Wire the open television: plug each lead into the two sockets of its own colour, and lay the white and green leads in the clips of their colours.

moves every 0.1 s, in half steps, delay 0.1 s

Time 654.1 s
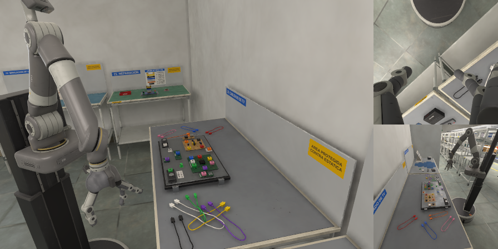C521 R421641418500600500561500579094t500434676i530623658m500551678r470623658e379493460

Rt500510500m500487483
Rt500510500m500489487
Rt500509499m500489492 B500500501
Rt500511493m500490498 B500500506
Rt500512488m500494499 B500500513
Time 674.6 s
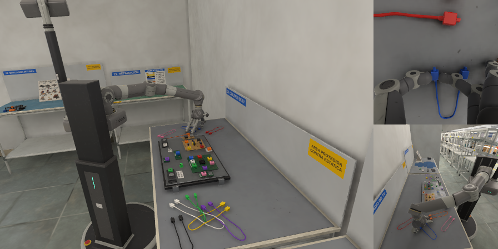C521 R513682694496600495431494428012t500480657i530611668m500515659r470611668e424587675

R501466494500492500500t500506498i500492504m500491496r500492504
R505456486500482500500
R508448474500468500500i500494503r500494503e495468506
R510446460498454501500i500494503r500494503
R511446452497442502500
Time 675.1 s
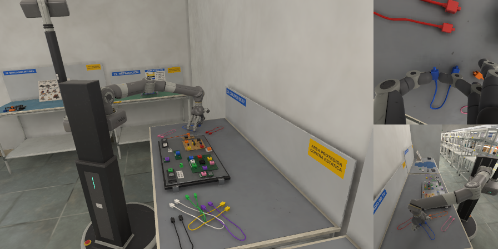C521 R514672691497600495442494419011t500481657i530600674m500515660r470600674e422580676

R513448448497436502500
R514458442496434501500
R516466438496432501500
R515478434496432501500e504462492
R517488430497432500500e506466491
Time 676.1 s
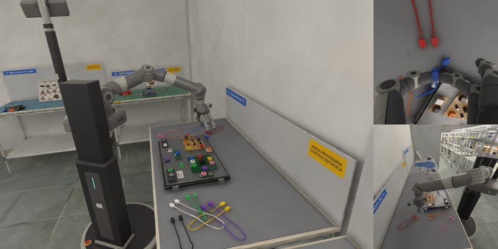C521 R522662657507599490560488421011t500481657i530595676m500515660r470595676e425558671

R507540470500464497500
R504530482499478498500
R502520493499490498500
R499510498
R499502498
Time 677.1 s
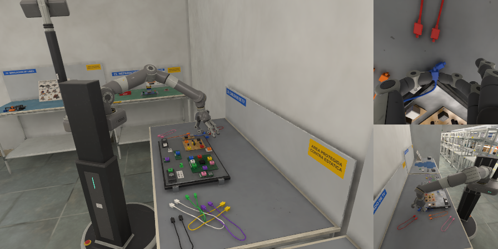C521 R524673650511599492581487443011t500481657i530595676m500515660r470595676e430558667

R500510500489502508500
R500520500480504513500
R500528503491500502500
R498526501508496487500e487496512
R496518498522496476500e486462505
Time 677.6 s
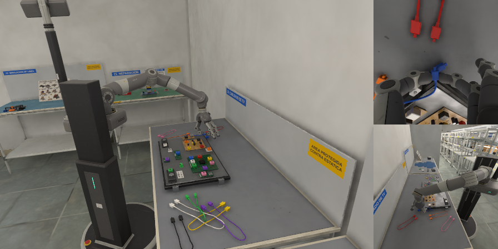C521 R524676650507599485581486443011t500481657i530595676m500515660r470595676e431565668

R497514500531494471500
R498514497532492473500
R499510496532492476500
R499510498528494481500
R499508498524496485500
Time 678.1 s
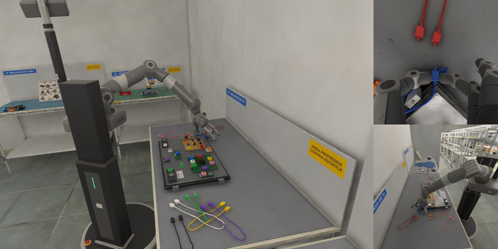C521 R524678650530595511581481444011t500481657i530595676m500515658r470595676e432548660

R499506498514498489500i500499500m500493498r500499500
hold
hold
hold
R499508498506498498500
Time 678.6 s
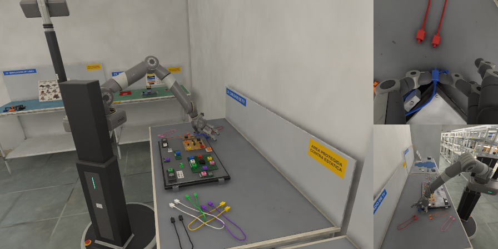C521 R524679650537590521580480444011t500481657i530594676m500515658r470594676e436542652

R499508498511496494500
R499508498511498494500
R499508498509498496500
R499508498505498496500
hold
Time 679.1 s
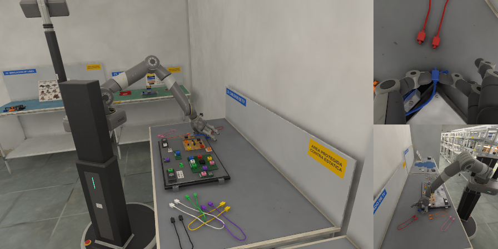C521 R524679651540587528580481444011t500481657i530594676m500515658r470594676e438541649

hold
R500510500506498498500
R500510500511498494500t500506497m500493499
R499512498511498494500
R499512498508498494500
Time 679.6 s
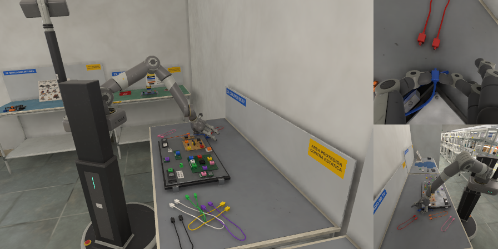C521 R524679651543584532580481444011t500481657i530594676m500515658r470594676e439542648

hold
R499510498
hold
hold
R502494499501500502500
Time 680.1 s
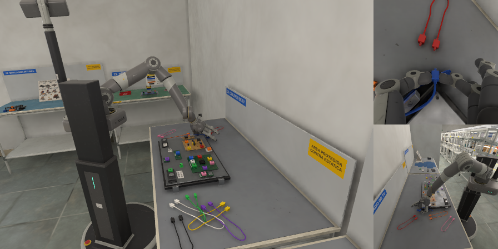C521 R524679651545582535580480444011t500481657i530594676m500515658r470594676e439542648

R506476498500502503500t500512494i500505498m500485495r500505498
R517450492498510507500t500519488i500506497m500473484r500506497
R525434486494516512500t500522485i500503499m500467477r500503499
R525442483492516516500i500499500r500499500e484472499
R522460486491514522500t500523484i500497501m500467477r500497501e487502522
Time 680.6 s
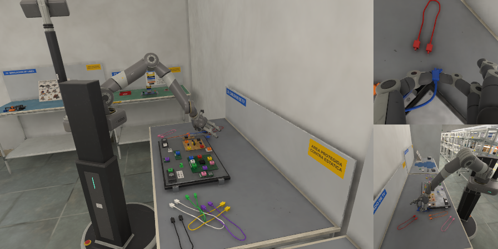C521 R527669649543585531577483439009t500482657i530599674m500515659r470599674e437535646

R522472489490512523500i500497501r500497501e489522536
R519474488490512523500i500498501r500498501e493536538
R518474487490512523500e499540531
R518472487490512523500e506538518
R521468484491514522500e514530502
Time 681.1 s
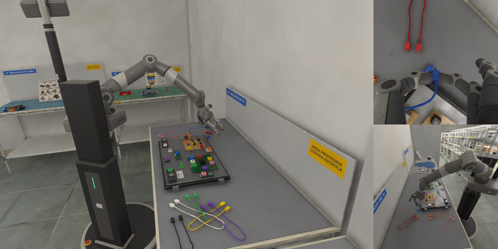C521 R533661645527594519572493431009t500482657i530595676m500515659r470595676e434541653

R537444469488524511500e511512494
R555418453487534500500e505504496
R559408448490536487500
R559408448496536478500
R560406447501536474500
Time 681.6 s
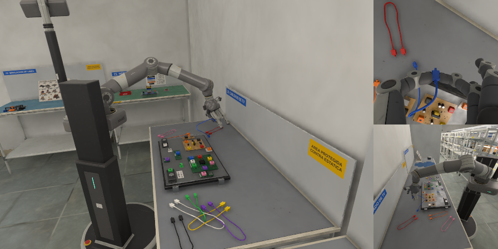C521 R544643635524597503552490415009t500482657i530595676m500515659r470595676e436544653

R561406444502536476500
R561406444506536478500
R560410447510536480500
R559416448512536483500
R555430451514536489500
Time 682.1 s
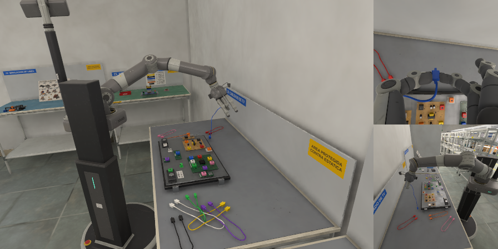C521 R561617620544590495516487402009t500482657i530595676m500515659r470595676e437540649

R544472462518538497500
R531516471520538503500
R509558478520538510500
R486580478522538516500e527548479
R457580467522536519500
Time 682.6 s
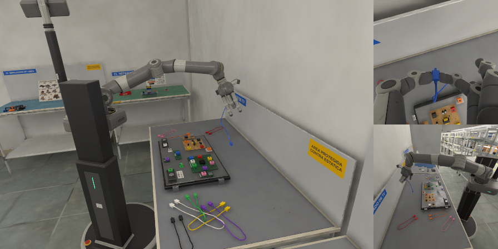C521 R571614609541591494479502402009t500482657i530595676m500515659r470595676e447548639

R435568454521534521500
R417552443522534526500
R409544433523534530500
R407542430522534536500
R405542431523532540500
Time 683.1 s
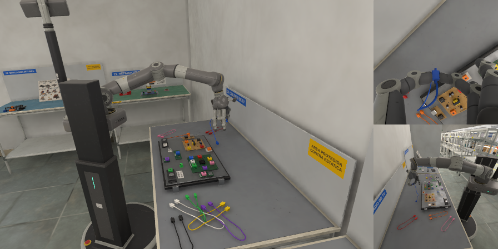C521 R552632596520598503445514417009t500482657i530595676m500515659r470595676e450550634

R404542430524532542500e526516432
R404542427526534541500e529526425
R404544427526536538500e525522421
R403544428527536535500
R401544429527536529500
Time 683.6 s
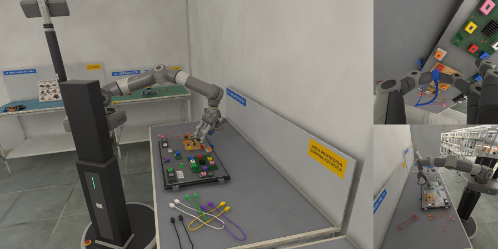C521 R525644578489596525418506443009t500482657i530595676m500515659r470595676e456554617

R404544430527536525500
R410546435523534517500
R419546443519530508500
R441544462512520503500
R463538475507512502500
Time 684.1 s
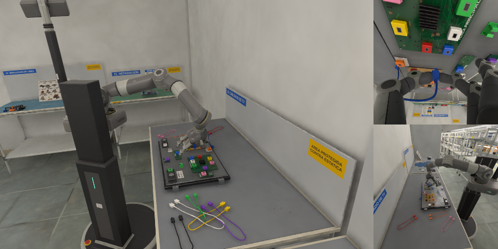C521 R500656560485584551403499474009t500482657i530595676m500515659r470595676e458557598

R484530489502506503500
R495520496
R500508500
hold
R500500500
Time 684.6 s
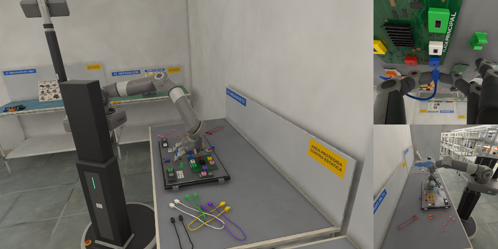C521 R495663557487582555402498480009t500482657i530595676m500515659r470595676e459561594

hold
Ri500508496r500508496
Ri500520489r500520489
Ri500521487r500521487
Ri500520486r500520486
Ri500516488r500516488
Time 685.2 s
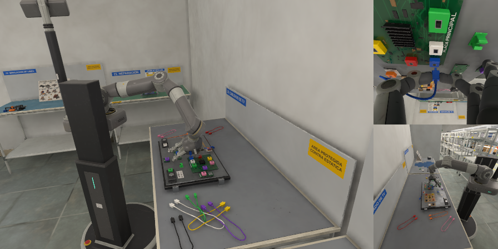C521 R495663557487583555402498480009t500482657i530611668m500515659r470611668e459561594

hold
hold
hold
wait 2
R503504498499500498500
R505506496498500497500
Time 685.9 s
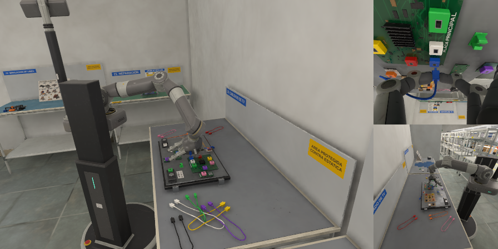C521 R495663557487583555402498480009t500482657i530626656m500515659r470626656e459561594

R502508499
R500508500
R498506501
R500506503
R500506503
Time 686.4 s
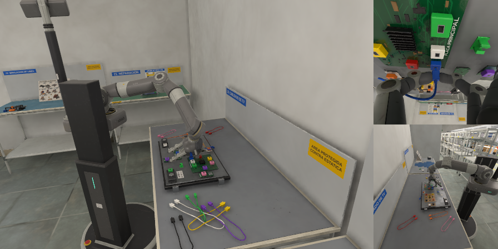C521 R496665557488583554402499480009t500483657i530626656m500515659r470626656e459562595

R500506503
R500508503
R500512503
hold
R498508501500500500500
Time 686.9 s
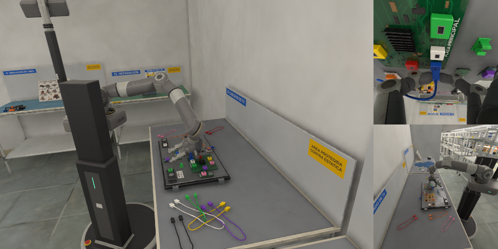C521 R496666557488584554402499480009t500483657i530626656m500515659r470626656e460562595

hold
hold
R498518504
R498526507
hold
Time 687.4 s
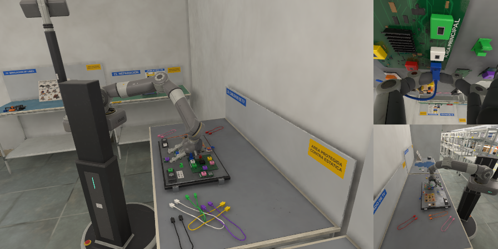C521 R496667557489584553402500480009t500483657i530626656m500515659r470626656e460563595

hold
R498514504
R498508504500500500500e502508506
R498502501e500504507
R500498500
hold
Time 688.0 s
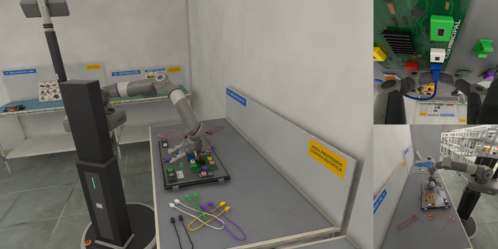C521 R496667557489584553402499480009t500483657i530626656m500515659r470626656e460564596

R498498501
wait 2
Rt500512493m500481490
Rt500499500m500499500
Rt500498500m500501500
Rt500497500m500502500
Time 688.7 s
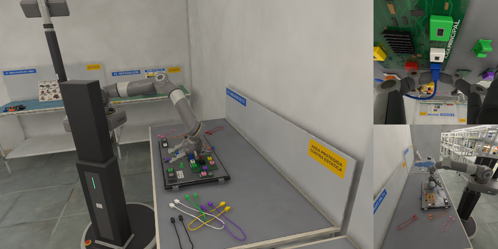C521 R496667557489584553402499480011t500481658i530626656m500516660r470626656e460563595

R501500502t500497499m500503500
Rt500494500m500507500
Ri500499501m500507500r500499501
Rt500497501m500505500
Rm500502500
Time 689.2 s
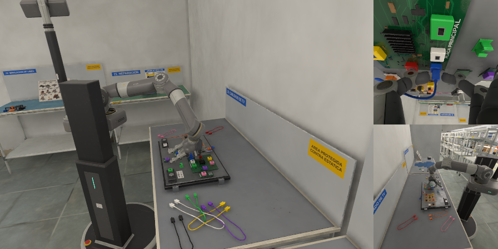C521 R496667557489584553402499480024t500475657i530626656m500523660r470626656e460563596

hold
Rm500499500
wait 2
R501488492
R503474480
R505460474499498498500
R507450472499492498500
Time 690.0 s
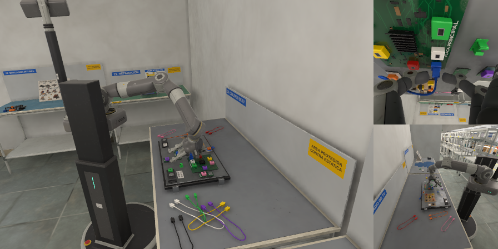C521 R496664555489584553402499480025t500475658i530625656m500523660r470625656e459562594

R510442483499480498500
R512438493499466498500
R519444508498450497500
R525454523496438495500
R531468537496434495500
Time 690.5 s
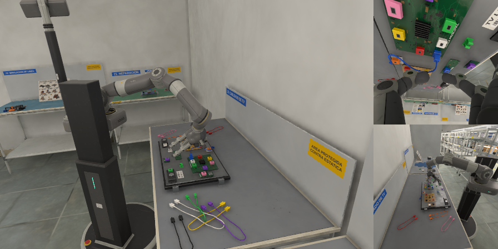C521 R499649551478585547410501456025t500475658i530625656m500523660r470625656e457554590

R534482545496432495500
R537492549497432492500
R540498553498432491500
R539500555497432490500
R539500555499432488500
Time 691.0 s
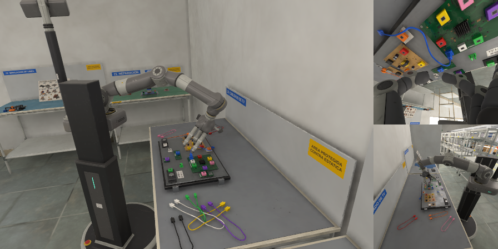C521 R509644563460588523456504410025t500475658i530625656m500523660r470625656e458553598

R539498555499432488500
R538498554499432488500
R538498554500432490500e494498555
R538500554501432494500
R535508549500432497500
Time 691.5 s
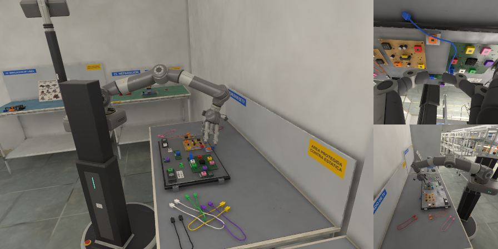C521 R520644578463593496522504403025t500475658i530625656m500523660r470625656e456552612

R530518543503432500500
R525532536504432502500
R520544530504432502500
R515552524504436502500
R510556517504442502500
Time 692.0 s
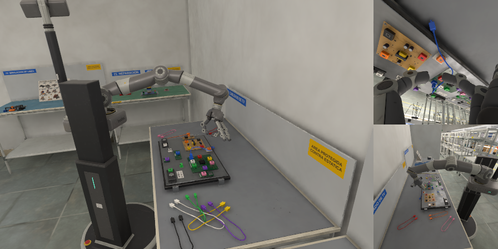C521 R528651588472593476578507438025t500475658i530625656m500523660r470625656e455556621

R508554514504454502500
R504546509503468500500
R502532503502484499500
R501520502502494499500
R500510500
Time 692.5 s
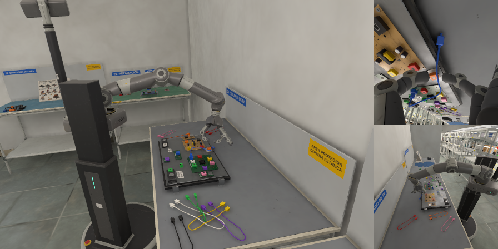C521 R531664592481593470595511472025t500475658i530625656m500523660r470625656e455558625

hold
hold
hold
R500516500
R500532500
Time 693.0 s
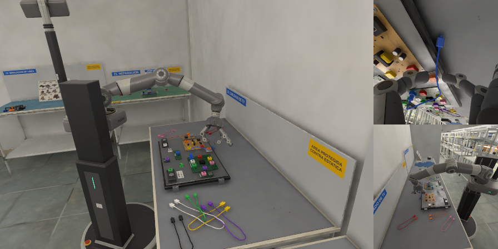C521 R531665592481593470596510472025t500475658i530625656m500523660r470625656e455559625

R500536500
R500526500
R500518500
R500512500
hold
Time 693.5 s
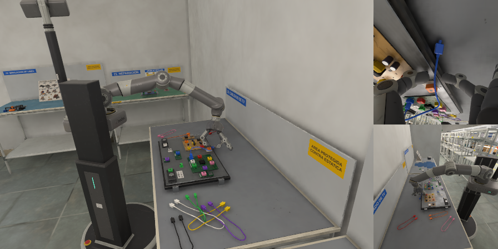C521 R531673592481593470596510472025t500475658i530625656m500523660r470625656e456564624

hold
Rt500503501m500496500
Rt500504501m500495500
Rm500495500
Rt500503501m500495500
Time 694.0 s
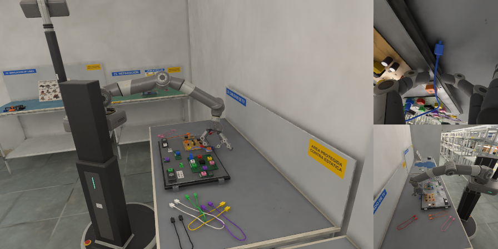C521 R531673592481593470596510472019t500477657i530625656m500519660r470625656e456564624

Rt500503501m500495500
Rm500495500
Rt500503501m500495500
Rt500503501m500495500
Rt500503501m500495500
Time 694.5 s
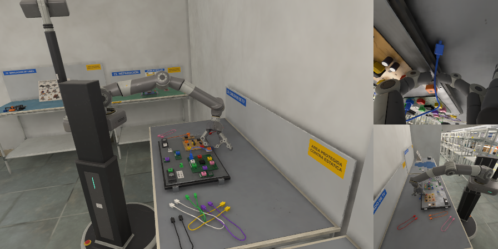C521 R531673592481594470596510472009t500481657i530625656m500512660r470625656e456564624

Rt500504501m500495500
hold
Rt500504501m500495500
Rt500504501m500495500
hold
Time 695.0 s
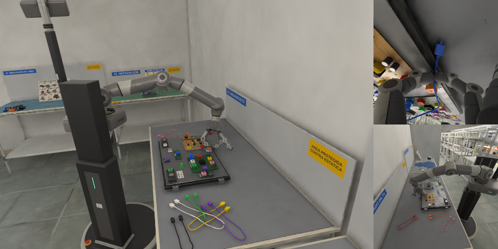C521 R531673592481594470596510472000t500485657i530625656m500507661r470625656e456564624

Rt500499500m500499499
Rt500502499i500498502m500494497r500498502
Rt500504498i500494505m500491495r500494505
R499504498t500506498i500493506m500489494r500493506
R499490498i500492506r500492506
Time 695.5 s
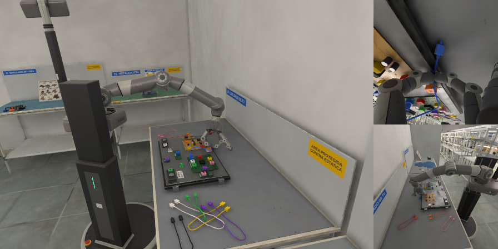C521 R531673592481594470596510472000t500485657i530622660m500506661r470622660e456564624

R499474498i500492506r500492506
R500452500i500492506m500490494r500492506
R500436500t500503499i500492505m500493496r500492505
R504434502502506496500i500492505m500494496r500492505
R512442503507516492500i500492505r500492505
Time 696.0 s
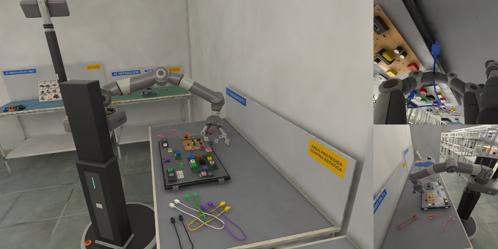C521 R531662592482594470595510472000t500485658i530610668m500506661r470610668e455557625

R522456503513532488500i500492504r500492504
R534468505517544480500i500495503r500495503
R536482505518550474500m500493496
R539490508517552472500t500504498i500498501m500492495r500498501
R531502504512546473500i500496502m500491495r500496502
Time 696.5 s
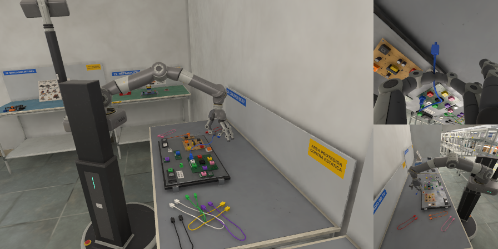C521 R539652593492599488580499439000t500485658i530602673m500506661r470602673e454550620

R520514500509536478500t500505497i500495502m500490494r500495502
R505526496506520485500t500506497i500495502m500489493r500495502
R494538492501508492500m500488493
R487546490t500505498i500497501m500491495r500497501
R484548489t500503498i500500501m500494496r500500501
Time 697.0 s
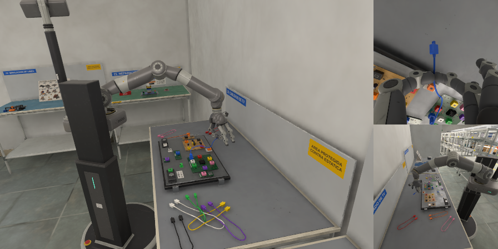C521 R542659593504600494563493422000t500485658i530596675m500506661r470596675e453547619

R482542486502500499500i500503499r500503499
R481536484i500505498m500493496r500505498
R483528488i500504498r500504498e501506504
R486520491i500504498r500504498e500504507
R490512493e501500502
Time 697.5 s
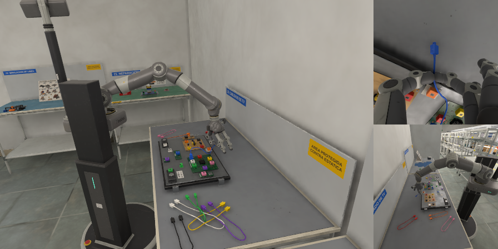C521 R538669589504600495563493422000t500485658i530600674m500506662r470600674e454549619

R492508493e500500497
R496504495
Ri500501499r500501499
hold
hold
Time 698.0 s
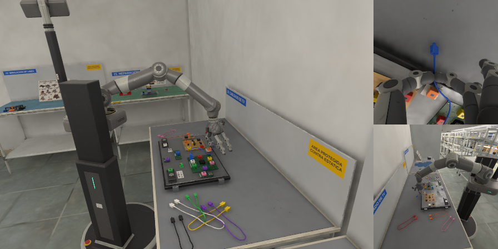C521 R536671588504600495563493422000t500485658i530602673m500506662r470602673e454549619

Rt500502499i500502499m500496497r500502499
Rt500492502i500510494m500509501r500510494
Rt500480505i500515490m500525504r500515490
Rt500476504i500516489m500532504r500516489
Rt500480504i500512491r500513491
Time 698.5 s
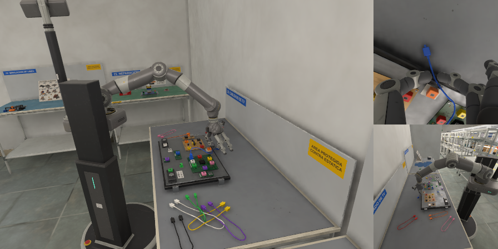C521 R536671588504600495563493422020t500476661i530612666m500519664r470612666e454549619

Ri500508494r500508494
Ri500506495r500505496
Ri500504497r500502498
Rt500499500r500504496
Rt500500499
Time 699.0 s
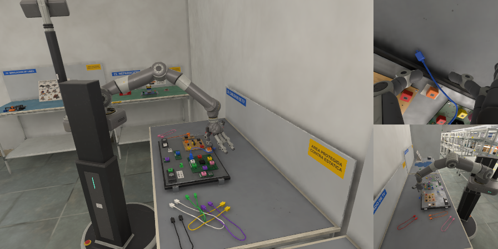C521 R536671588504600495563493422054t500461663i530625657m500538665r470622660e454549619

Rt500499499
Rr500504496
Rr500503497
R500492500t500498500
R500480500t500498501
R500466500t500499501
R501456502t500500501r500503497
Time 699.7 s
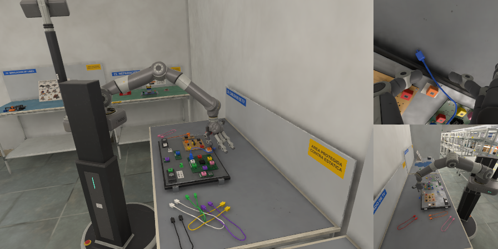C521 R536669588504600495563493422055t500460663i530625657m500538665r470621660e454548619

R506454508
R516456515
R527460522r500503497
R535464526
R533470527
